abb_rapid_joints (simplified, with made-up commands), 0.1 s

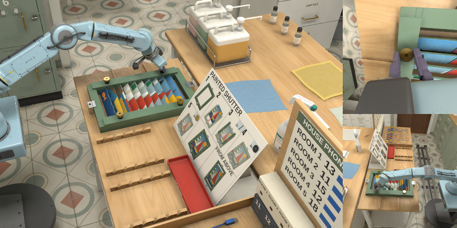R joints -16 63 -25 50 22 52 -39, 831 101 910, 44 11 -89, 25 -97 0, 27. Torso joints 494. Base. Camera 329 -1312 1968, 28 69 -67, 93 -36 2
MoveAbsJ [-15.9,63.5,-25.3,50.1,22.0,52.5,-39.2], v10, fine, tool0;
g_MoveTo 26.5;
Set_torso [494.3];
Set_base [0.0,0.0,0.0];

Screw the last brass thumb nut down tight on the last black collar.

MoveAbsJ [-19.1,64.8,-31.0,49.5,21.7,52.4,-26.8], v300, fine, tool0;
g_MoveTo 0.1;
Set_base [0.0,-0.1,0.0];
